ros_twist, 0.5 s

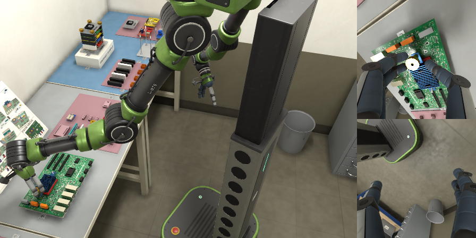R 295 -377 799, -26 18 -95, 83 -46 -31, 126, tips 0 -75 146, 12 74 147, -12 74 147. L 487 588 940, -18 2 -98, 97 -18 -18, 31, tips 0 24 145, 12 -23 146, -12 -24 146. Base. Camera -333 882 2000, 39 -60 -70, -83 -56 2

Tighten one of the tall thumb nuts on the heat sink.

right_twist: {linear: {x: -0.004, y: 0.000, z: 0.001}, angular: {x: 0.00, y: 0.00, z: 0.00}}
right_gripper: {position: 0.126}
right_thumb: {thumb_x: 0.000, thumb_y: 0.000, thumb_z: 0.000}
right_index: {index_x: 0.000, index_y: 0.000, index_z: 0.000}
right_middle: {middle_x: 0.000, middle_y: 0.000, middle_z: 0.000}
left_twist: {linear: {x: -0.005, y: 0.005, z: 0.003}, angular: {x: 0.00, y: -0.02, z: 1.11}}
left_gripper: {position: 0.032}
left_thumb: {thumb_x: 0.000, thumb_y: 0.000, thumb_z: 0.000}
left_index: {index_x: 0.000, index_y: 0.000, index_z: 0.000}
left_middle: {middle_x: 0.000, middle_y: 0.000, middle_z: 0.000}
cmd_vel: {linear: {x: -0.001, y: 0.000}, angular: {z: 0.002}}
